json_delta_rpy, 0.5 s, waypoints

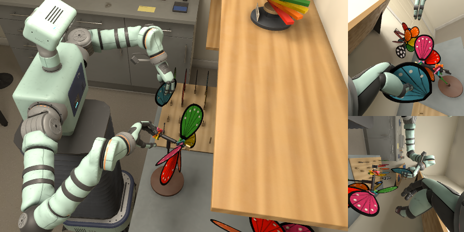R 416 -284 1281, 70 22 -67, -8 97 23, 26, tips 13 20 104, 20 59 106, 5 58 105. L 439 -27 1238, 3 -1 -100, -70 71 -3, 0, tips 14 -34 103, 21 -43 106, 5 -43 105. Base. Camera 480 -810 1994, -1 66 -75, 100 5 3

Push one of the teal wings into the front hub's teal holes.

{"right": {"position": {"x": 0.0, "y": 0.1, "z": 0.2}, "thumb": {"thumb_x": 0.1, "thumb_y": -0.1, "thumb_z": 0.0}, "index": {"index_x": 0.0, "index_y": -0.3, "index_z": -0.4}, "middle": {"middle_x": 0.0, "middle_y": 0.2, "middle_z": 0.1}}, "left": {"position": {"x": -2.5, "y": -133.0, "z": 35.3}, "rotation": {"roll": 0.1, "pitch": -1.0, "yaw": -14.3}, "thumb": {"thumb_x": 8.4, "thumb_y": -44.2, "thumb_z": -39.8}, "index": {"index_x": -10.6, "index_y": 29.4, "index_z": -20.1}, "middle": {"middle_x": -3.0, "middle_y": 25.0, "middle_z": -19.5}}}
